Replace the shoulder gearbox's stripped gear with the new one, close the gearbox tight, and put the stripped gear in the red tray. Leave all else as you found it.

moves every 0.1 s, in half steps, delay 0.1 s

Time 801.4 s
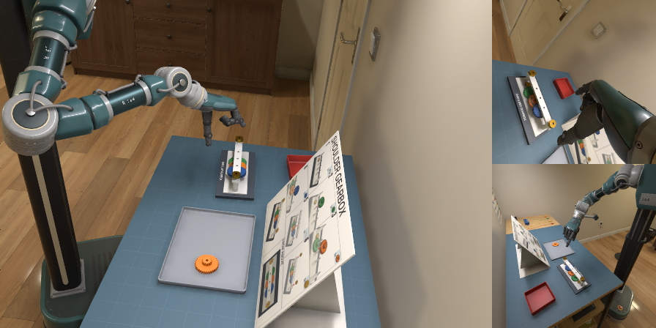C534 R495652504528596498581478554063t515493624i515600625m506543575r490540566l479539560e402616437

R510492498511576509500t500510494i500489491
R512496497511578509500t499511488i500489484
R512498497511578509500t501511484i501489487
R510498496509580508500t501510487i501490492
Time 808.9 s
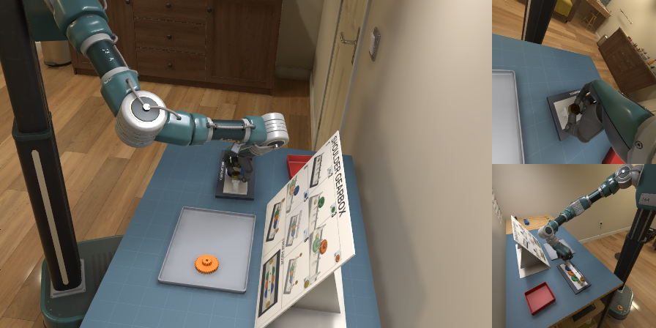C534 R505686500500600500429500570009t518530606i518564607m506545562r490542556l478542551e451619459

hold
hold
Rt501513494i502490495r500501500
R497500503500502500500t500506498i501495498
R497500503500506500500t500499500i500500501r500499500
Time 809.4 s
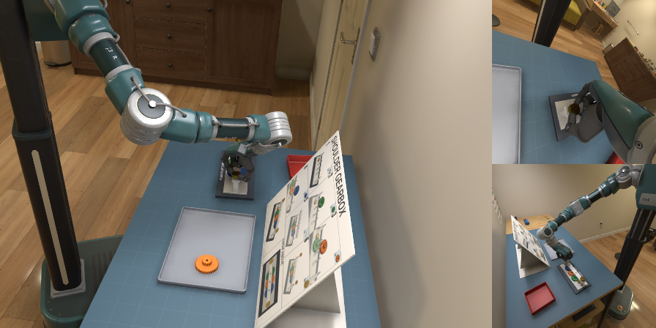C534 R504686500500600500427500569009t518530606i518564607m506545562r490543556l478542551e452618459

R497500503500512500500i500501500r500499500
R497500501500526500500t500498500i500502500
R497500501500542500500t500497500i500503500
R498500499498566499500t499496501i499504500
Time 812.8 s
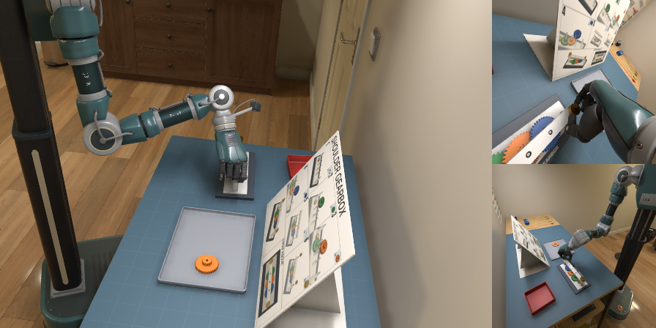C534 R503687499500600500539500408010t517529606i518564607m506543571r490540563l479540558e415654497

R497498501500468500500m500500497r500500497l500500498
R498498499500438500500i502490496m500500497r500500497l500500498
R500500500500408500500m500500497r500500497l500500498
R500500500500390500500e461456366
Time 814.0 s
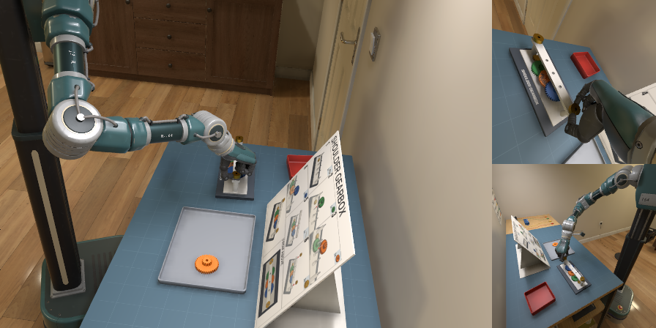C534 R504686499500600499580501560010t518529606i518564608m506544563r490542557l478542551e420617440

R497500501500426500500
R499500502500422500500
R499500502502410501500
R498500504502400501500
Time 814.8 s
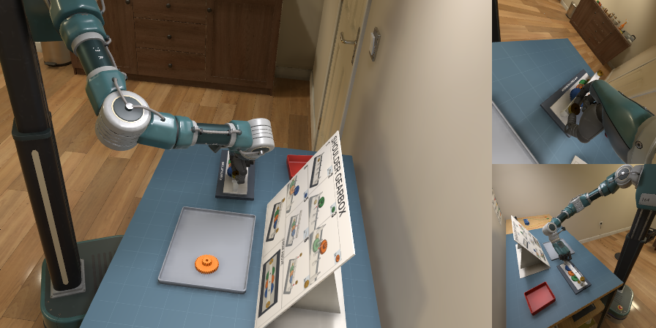C534 R505686500501600500463500593010t518529606i518564608m506545563r490542556l478542551e443616449

R495498502497426501500
R496498500497468501500
hold
Rt499505498i501493497r500501499
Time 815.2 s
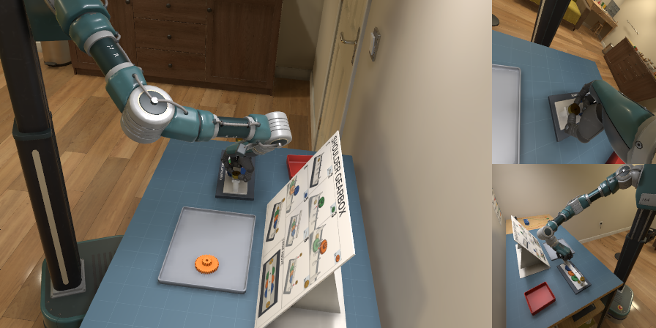C534 R504686500500600500427500569010t518529606i518564608m506545563r490542556l478542551e453616458

Rt500506497i501492496
Rt500503499i501496498
Rt501500500i501500500r500499500
R497498501498504499500t500499500i500501500
R497500501500508500500t500498500i500502500
R497500501501518498500t499497500i499502500
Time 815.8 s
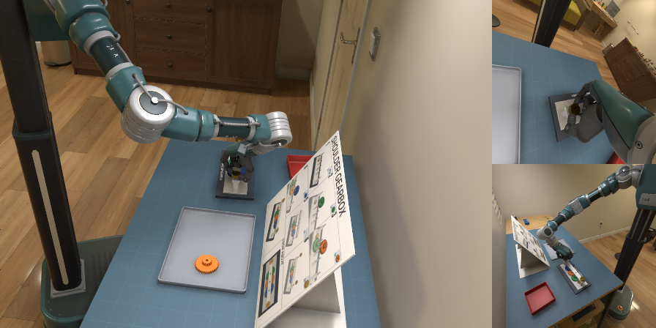C534 R504686500500600500428500569011t518529607i518565608m506545563r490542556l478542551e453616458

R499500502501534498500t500497500i500503500
R498498499498556499500t500496500i500503500
R499498497498578499500t500498500i500503500m500499504r500500503l500500502
R499500497500598500500m500499506r500499503l500499503
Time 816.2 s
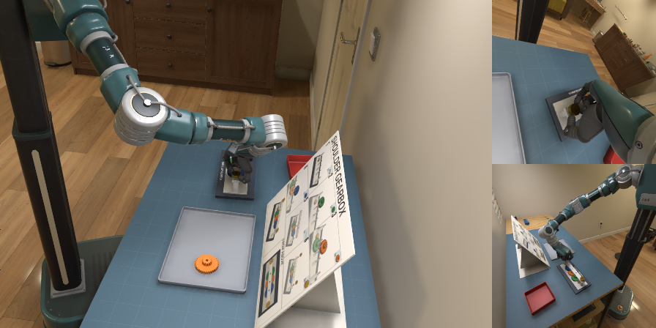C534 R504686500500600500445500584017t518525607i518568608m506545563r490542556l478542551e449616454

R499500497501612498500m500500506r500498507l501498506e430466434
R498498499501610498500m500500506r500499505l500499504
R498496499501596498500m500500505l500500502
R497498501501582498500m500499504r500500502l500500502
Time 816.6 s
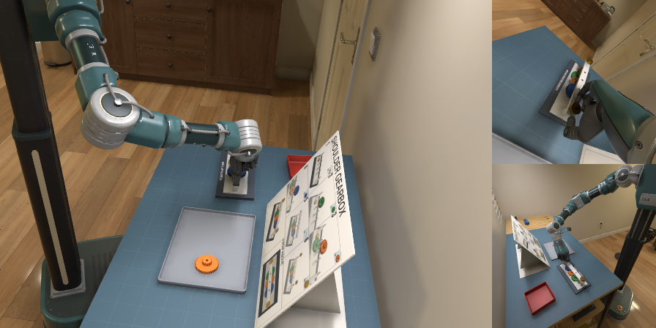C534 R505687499499600499513501599018t517524607i517570608m506544570r490540562l478540556e436610442

R498500499499576497500r500500502
R497500503501572498500r500500502e464500487
R496498505501572498500m500500501r500500502l500500501e439550505
R494500504500574500500e423586522
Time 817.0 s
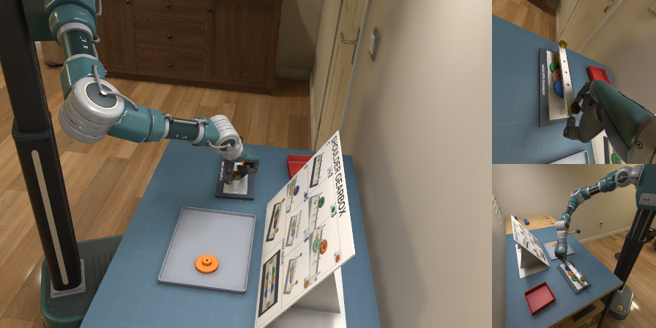C534 R505687499500600499563501578018t517524607i517570608m506543574r490540565l478540558e431605436

R496500500500584500500l501500501
R496500498500598500500e416622575
R496498498498610499500
R496498500498620499500l500499501
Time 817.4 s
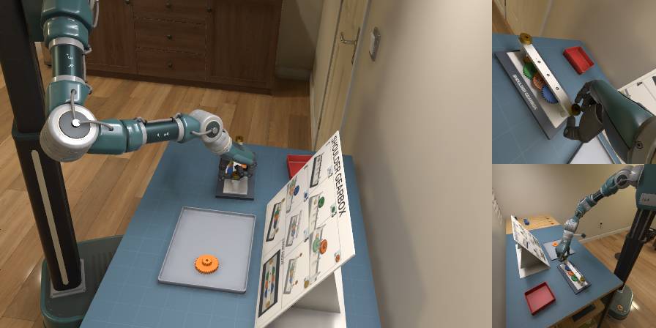C534 R504687500499600501595500532018t517524607i517570608m506543574r490540566l479540559e415624444

R497498503498624499500
R497500503497626501500e508592655
R497500503497626501500
R496500505499624502500
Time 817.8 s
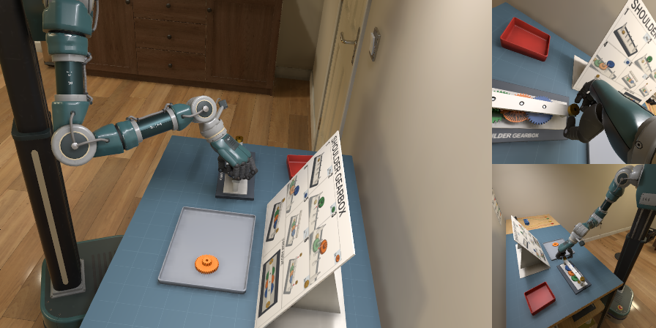C534 R504686499501600501587500451018t517524607i517570608m506543574r490540566l479539560e408647473

R494500508499598502500e551524615
R494500508498554504500
hold
hold
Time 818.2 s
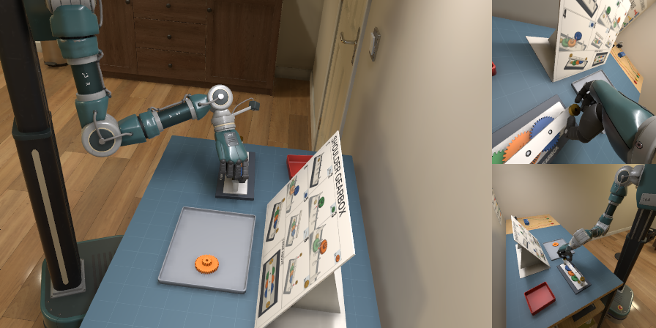C534 R504686500501600500539500408018t517524607i517570608m506543574r490540566l479539560e416653495

hold
hold
hold
hold
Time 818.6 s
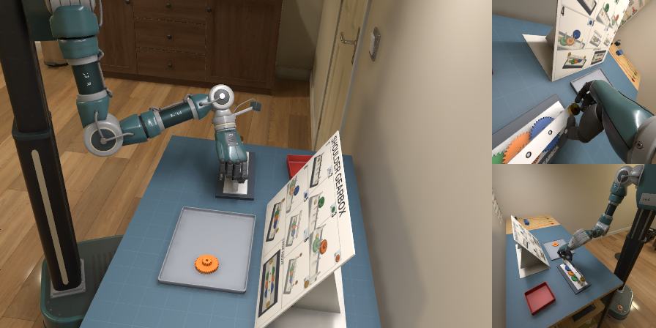C534 R503686499500600500538500408018t517524607i517570608m506543574r490540566l479539560e416653495

R497500503
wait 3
Rt500505500i500495500
hold
Ri500495500
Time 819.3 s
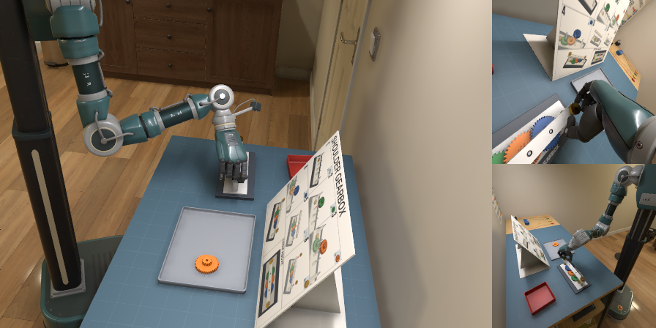C534 R503687500500600500538500408014t517526607i517567608m506543574r490540566l479539560e416653495

Rt500502500i500499500
hold
Rt500502499i500500499
Rt500503499
Rt500501500
Rt500501499i501495498m500500499r500500499l500500499
Rt500505498i501492497m500500497r500500497l501500497
Rt501508496i502490496
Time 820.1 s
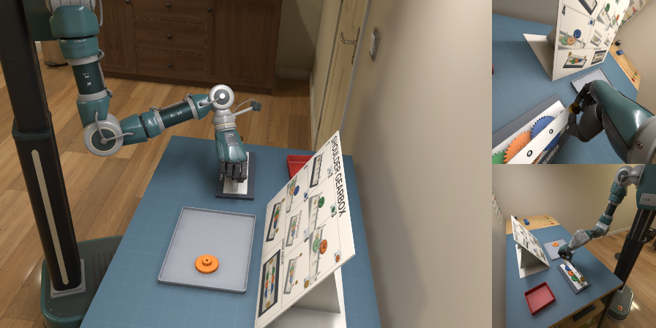C534 R503687500500600500538500408009t517530606i518565608m506543574r490540566l479539559e416653495

Rm500500497r500500497l501501497
R499498502500484500500t501509496i502491496m500500497r500500497l501500497
R500498500500458500500m500500497r500500497l500500498
R500498500500428500500m500500497r500500497l500500498
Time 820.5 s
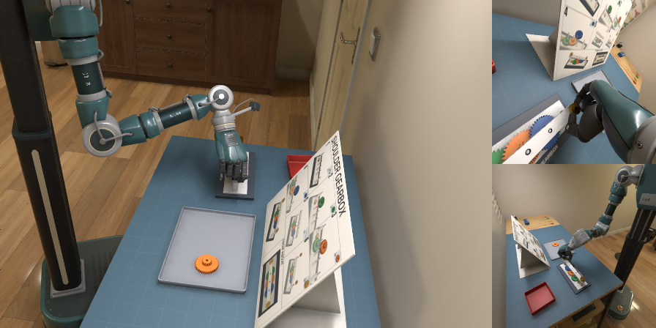C534 R503687500499600500545500411008t517530606i518565607m506543570r490540561l480539555e416653494

R501500498501402498500m500500497r500500497l500500498e458468383
R503500499501386498500
R502500501500382500500m500500497r499501498l500501498
R501500503500382500500e505406350
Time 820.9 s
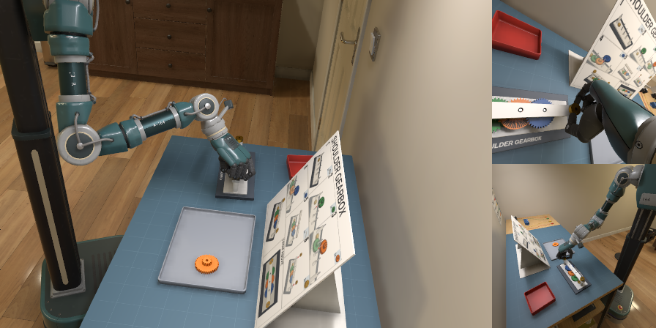C534 R504687499500600499591500459008t517530606i518564607m506543566r491540558l479539553e409648474

R501500503502380501500
R501500503502388501500i501492497m500501498r500501499l500501499
R500498504502400501500
R500498504502412501500
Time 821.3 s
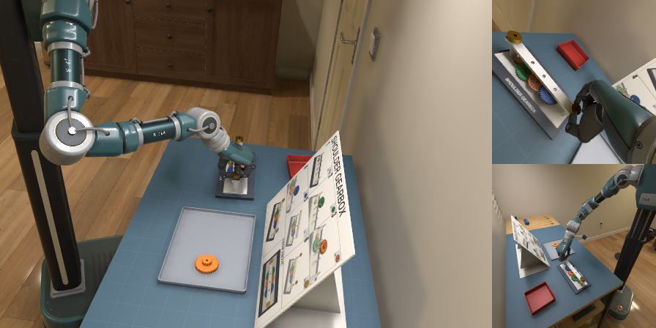C534 R504687499499600499593501537008t517531605i518564607m506544563r490541557l478541551e414627446

R501498503502420501500t502508497r500501499l500501499
R499500502502426501500
R499500502502428501500
R499500502502422501500
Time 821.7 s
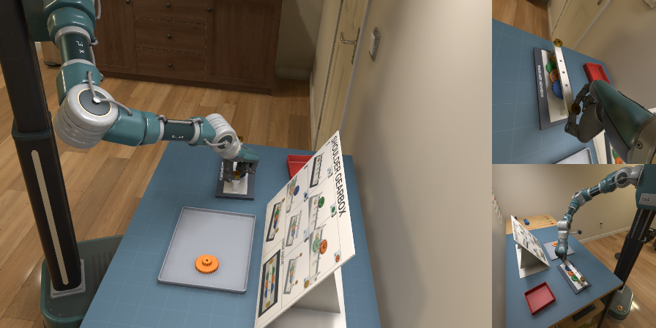C534 R505687499500600499560501580008t518531606i518563607m506545563r490542556l478542551e429608437

R498498504502410501500
R498498506502398501500
R497498507502388501500
R497498507500382500500
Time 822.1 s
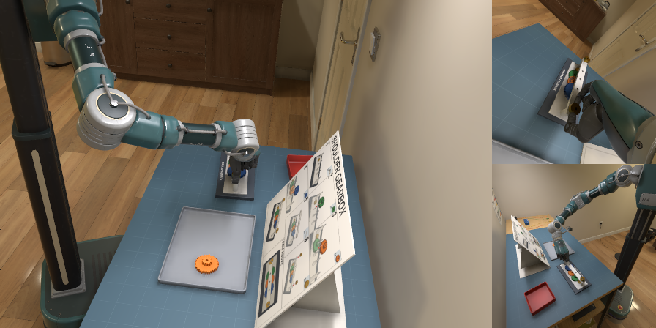C534 R505687500500600500501500600008t519531606i518564607m506545563r490542556l478542550e436612443

R495498507500380500500
R496498505499390502500e576506567
R496496505499430502500
hold
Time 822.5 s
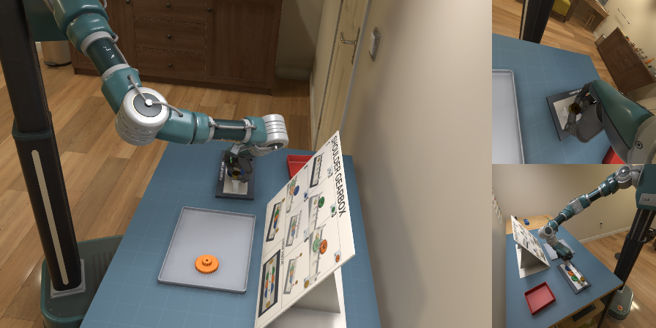C534 R505687500500600501431500573008t519531606i518564607m506545563r490542556l478542550e451617456

hold
hold
hold
Rt500506498i501494498r500501500
R495498502t500502499i500498499r500501500
